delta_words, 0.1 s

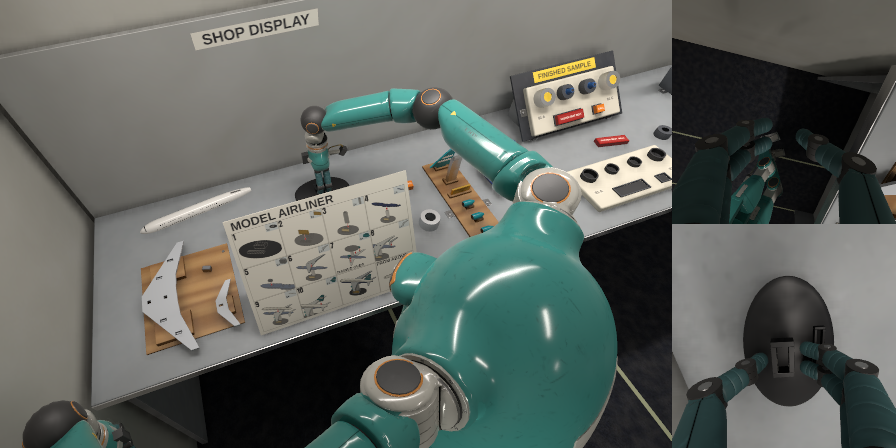R -73 900 834, 1 100 -3, 28 -3 -96, 34, tips 0 -26 146, 12 25 146, -12 25 146. L -393 828 98, 3 100 -5, -49 6 87, 25, tips 0 22 145, 12 -21 147, -12 -21 147. Base. Camera 930, -3 80 60, 100 3 0

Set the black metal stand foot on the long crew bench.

R down 1 tipaway 0 close 1t500502500i500498500m500498500 L right 0t500500501i500500500m500500500
